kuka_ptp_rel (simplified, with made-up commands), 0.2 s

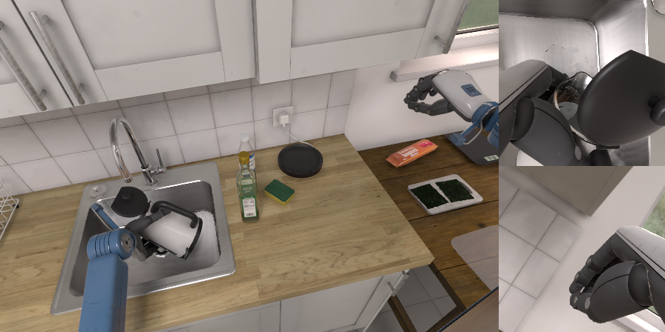R joints -46 64 32 130 -15 -34 86, 635 -557 307, 73 -10 -68, 66 -14 73, 0, tips 21 58 176, 30 74 178, 6 72 177, -18 74 173, -39 77 155. L joints 21 28 -21 84 41 -57 118, 855 263 3, 52 -76 -39, -24 -57 79, 118, tips 15 -2 178, 30 -139 178, 6 -144 178, -17 -145 172, -40 -136 151. Torso joints 544. Camera 178 194 805, 66 -28 -70, -46 -89 -7

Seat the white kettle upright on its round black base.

L: GRIP(103.6)
